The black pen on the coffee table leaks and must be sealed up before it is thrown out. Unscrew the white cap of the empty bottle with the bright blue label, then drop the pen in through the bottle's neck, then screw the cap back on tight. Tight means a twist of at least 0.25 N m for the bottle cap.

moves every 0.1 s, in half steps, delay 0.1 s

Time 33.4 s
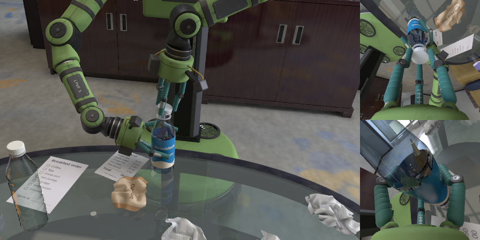C533 R501651444596526488487500401085e419595500 L497617442484599502469497405038e567532457

L496506501497500477500
L500508500497500477500
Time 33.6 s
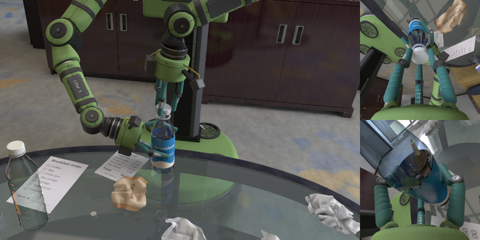C533 R501651444596525488487500401085e419595500 L496618442491600501468498405038e562531457

L502510499499500483500
L503510500500500490500
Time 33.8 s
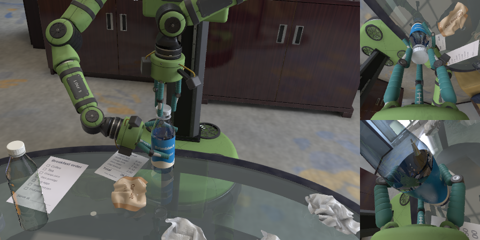C533 R501651445596526488487500401085e419595500 L496618442498600501468500405038e559531457

L503508500499500496500
hold
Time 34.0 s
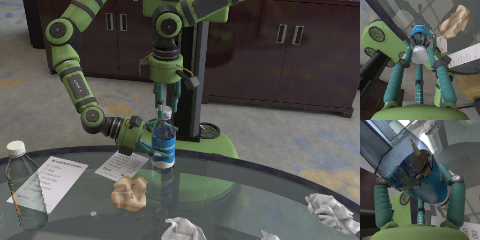C533 R501652445596526488488500401085e419595500 L496619442500600500468500405038e557531457

hold
L502504499
hold
L502504499500502500500
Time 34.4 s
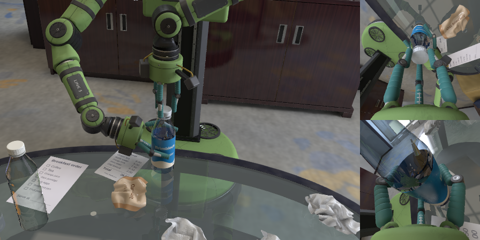C533 R501652445596526488488500401085e419595500 L496619442500600500468500405038e557531457

L500504500500516500500
L502504499500534500500
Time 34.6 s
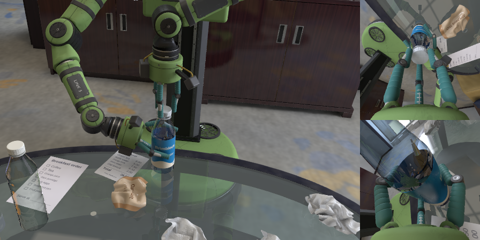C533 R501652445596526488487500401085e419595500 L496619442500600500466500406038e558531457

L500504500500568500500
L502504499500596500500
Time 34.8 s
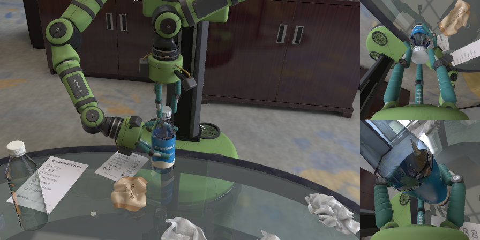C533 R501652445596526488487500401085e419595500 L496619442500600500450500414038e558532457

L502504499500618500500
L502504499498626501500
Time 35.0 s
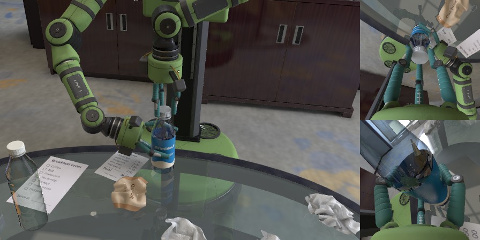C533 R501652445596526488487500401085e419595500 L496619442500600501422500437038e558534457

L502504499498630501500
L500504500498630501500
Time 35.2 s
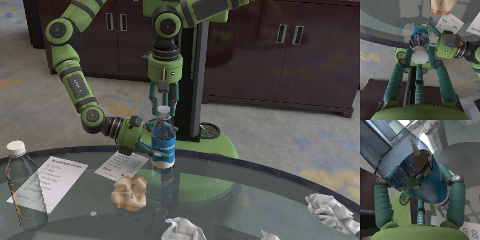C533 R501652445596526488487500401085e418595500 L496619442500600500403500474038e559535456

L500504500498632501500e506512498
L500504500500632500500
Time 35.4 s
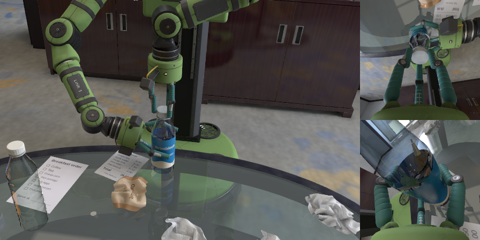C533 R501652445596526488487500401085e418595500 L496619442500600500401500516038e560536456

L502504499501632502500
L502504499501630502500
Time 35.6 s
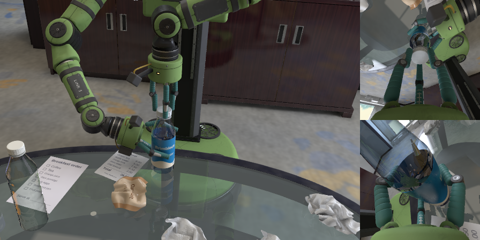C533 R501652445596526488487500401085e419595500 L496619442501600500416500555038e560537456

L502504499500630503500
L500504500500630503500e504506499
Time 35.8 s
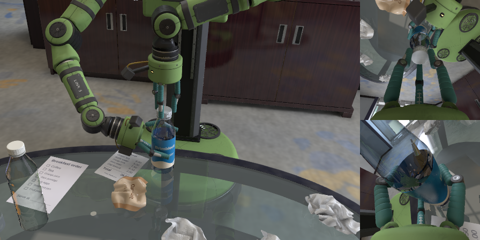C533 R501652444596527488487500401085e418594500 L497619442500600500446500584038e561539456

L500504500501632502500
L500504500501632502500
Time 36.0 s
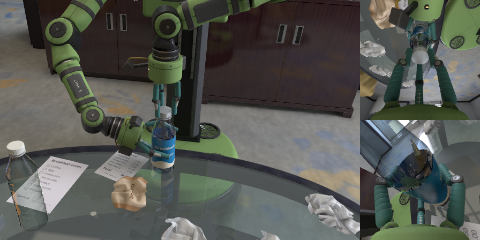C533 R501652444596527488487500401085e418594500 L496619442500600500485500599038e561539456

L500504500501632502500
L501504502501632502500
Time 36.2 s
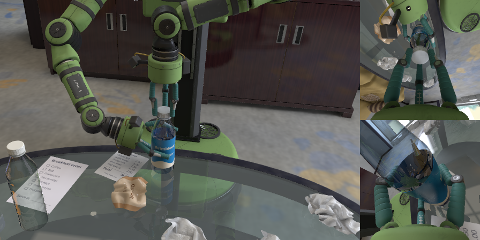C533 R501652444596526488487500401085e418594500 L496619442500600500526500596038e561540456

L500504500501630502500
L500504500501630502500
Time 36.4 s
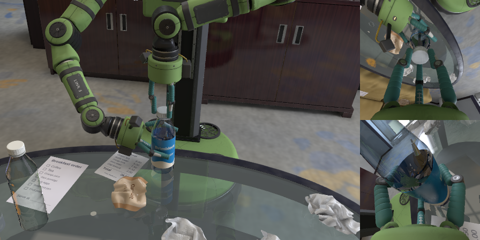C533 R501652444596526488487500401085e418594500 L496619442500600500564500577038e561541456

L500504500501630502500
L501504502501630502500e502506499
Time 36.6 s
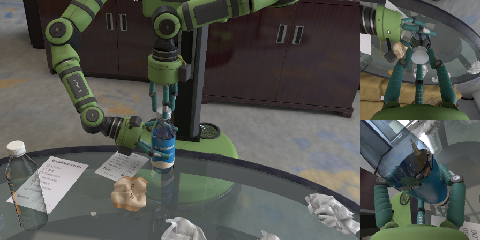C533 R501652444596526488487501401085e418594500 L496620442500600500589500545038e562542456

L501504502501626502500
L500504500501616502500
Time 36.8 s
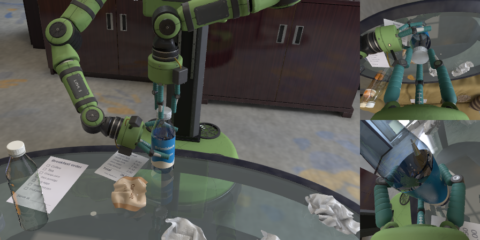C533 R501652444596526488487500401085e419594500 L496620442500600500600500505038e562542456

L500504500500592500500
L500504500502568499500
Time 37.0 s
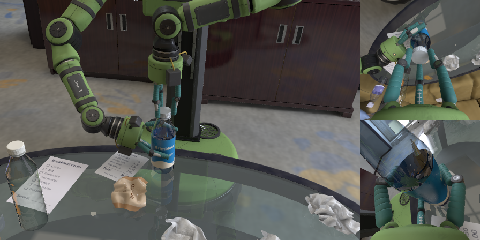C533 R501652444596526487486501401085e419594500 L496620442500600500597500474038e562543456

L501504502502540499500
hold
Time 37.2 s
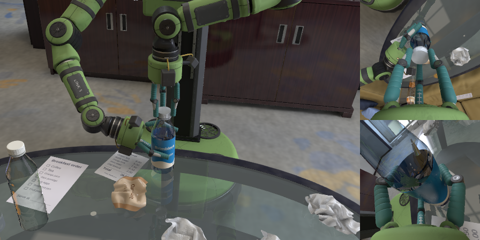C533 R501652444596526486485501401085e419594500 L496620442500600500592500461038e562543456

L501504502500510500500
hold
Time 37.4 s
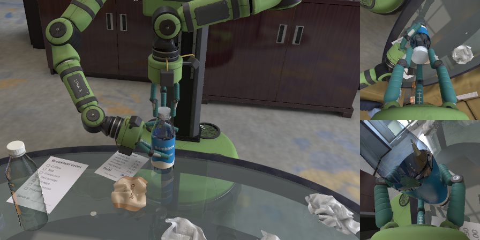C533 R501652444595526486485500401085e418595500 L496620442500600500591500460038e562543456

hold
R500500503500494500517 L501504502502504499534
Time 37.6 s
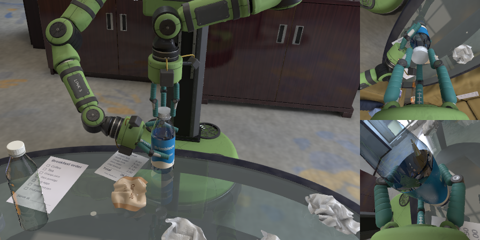C533 R501652444596526486485500401085e418595500 L496620442500600500591500459038e562543456

hold
hold
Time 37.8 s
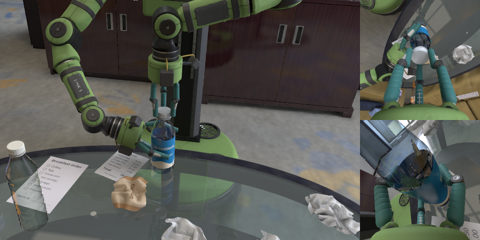C533 R501652445596526487486500401096e419594500 L496620442500600500591500458051e562543456

hold
hold
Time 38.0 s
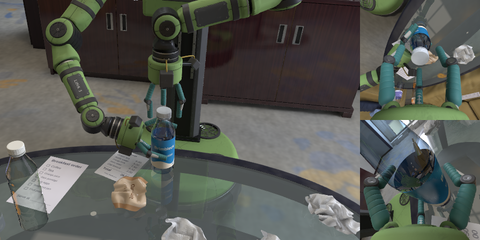C533 R501652445596526488487500401102e419594500 L496620442500600500591500458072e562543456

hold
R497498500 L500496500
R481494502 L500484500
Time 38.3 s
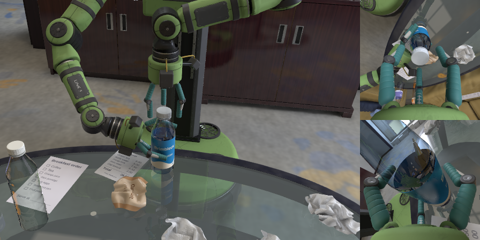C533 R501652445596526488488500401102e419594500 L496620442500600500591500458072e562543456

R458488505 L501464502
R425478509 L507432509
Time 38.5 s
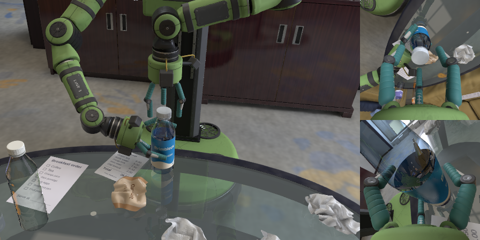C533 R499651445596526488488500401102e417593501 L496618442500600500591500457072e562542456

R400466513 L515408519
R396448514 L524406530
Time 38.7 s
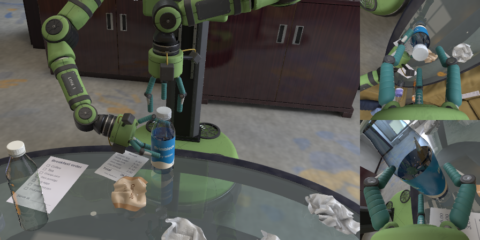C533 R492649446596526488488500401102e411590503 L497612443500600500591500458072e565537456

R409436511 L527422534
R437444507 L521450527e527466509
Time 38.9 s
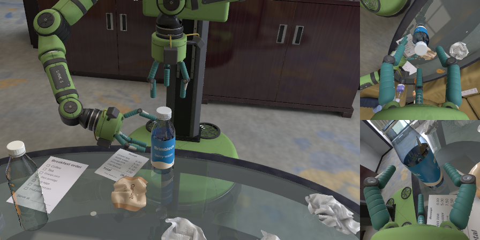C533 R482644447596526488487500401102e405586507 L500603446500600500591500458072e569532457

R463462504 L512474516e515480506
R484482502 Le502488503
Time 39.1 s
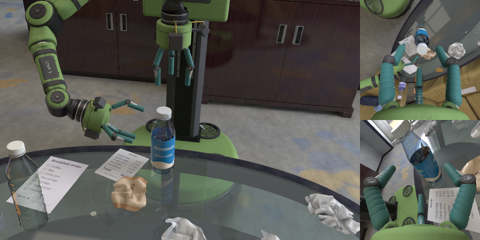C533 R476638448596526488487500401102e401583508 L502598448500600500591500458072e570530458

L500498503
hold
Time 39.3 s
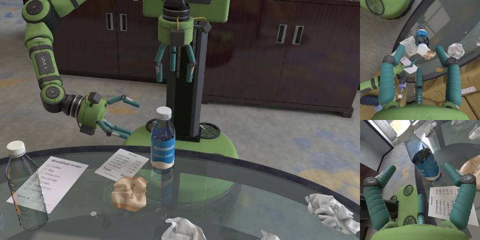C533 R475637448596526488488500401102e400582509 L502598449500600500591500458072e570529458

hold
hold
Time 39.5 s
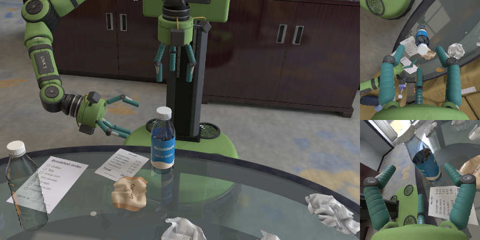C533 R475637448596526488488500401102e401582509 L502598449500600500591500458072e570529458

hold
hold
